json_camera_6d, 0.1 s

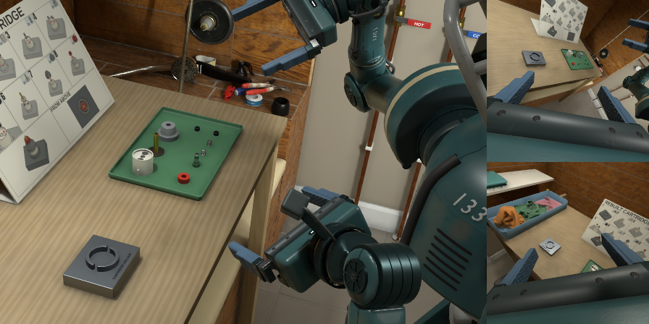R 17 -194 1134, -90 43 -3, -40 -80 45, 110. L 40 76 891, -47 -17 86, 77 -55 31, 110. Base. Camera 870, 9 -82 -57
{"right": {"position": [0.017, -0.194, 1.134], "rotation": [-0.166, -0.420, -0.892, -0.397, -0.799, 0.451], "gripper": 0.110}, "left": {"position": [0.040, 0.076, 0.891], "rotation": [-0.426, -0.814, -0.396, 0.773, -0.554, 0.309], "gripper": 0.110}, "base": [0.000, 0.000, 0.000]}

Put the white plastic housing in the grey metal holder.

{"right": {"position": [0.008, -0.189, 1.145], "rotation": [-0.198, -0.425, -0.883, -0.389, -0.793, 0.469], "gripper": 0.110}, "left": {"position": [0.040, 0.076, 0.891], "rotation": [-0.426, -0.814, -0.396, 0.773, -0.554, 0.309], "gripper": 0.110}, "base": [0.000, 0.000, 0.000]}
